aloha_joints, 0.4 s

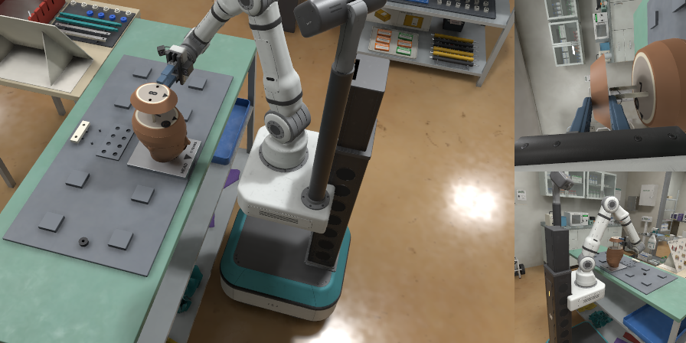R joints 25 14 131 76 100 -56, 432 61 280, 14 99 0, -1 0 -100, 25. Torso joints 415. Base. Camera -98 1051 1293, 14 -59 -79, -96 -26 3
[0.438, 0.249, 2.285, 1.320, 1.737, -0.975, 0.22, 0.415, 0.000, 0.000, 0.000]

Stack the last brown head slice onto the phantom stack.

[0.437, 0.278, 2.290, 1.320, 1.735, -1.008, 0.14, 0.415, 0.000, 0.000, 0.000]
